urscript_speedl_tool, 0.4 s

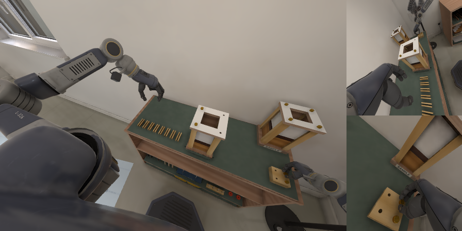R 622 689 168, -1 100 0, 40 1 91, 11, tips 15 33 124, 24 59 125, 6 60 125, -10 41 66, -21 39 60. L -103 369 422, -1 100 0, -100 0 -7, 50, tips 15 -14 125, 24 -79 126, 6 -79 125, -10 -40 66, -21 -39 59. Base. Camera 752, 0 76 65, 100 0 0

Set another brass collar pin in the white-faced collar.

speedl(in_tool([0.000, 0.000, 0.000, 0.00, 0.00, 0.00]), a=5) # right
rq_move(255) # right
set_thumb([0.002, 0.023, -0.009]) # right
set_index([-0.003, -0.010, -0.005]) # right
set_middle([0.000, -0.009, -0.005]) # right
set_ring([0.000, 0.000, -0.004]) # right
set_little([0.002, -0.002, -0.003]) # right
speedl(in_tool([0.000, 0.001, 0.000, 0.00, 0.00, 0.00]), a=5) # left
rq_move(121) # left
set_thumb([0.000, 0.000, 0.000]) # left
set_index([0.000, 0.000, 0.000]) # left
set_middle([0.000, 0.000, 0.000]) # left
set_ring([0.000, 0.000, 0.000]) # left
set_little([0.000, 0.000, 0.000]) # left
set_base([0.000, 0.000, 0.000])
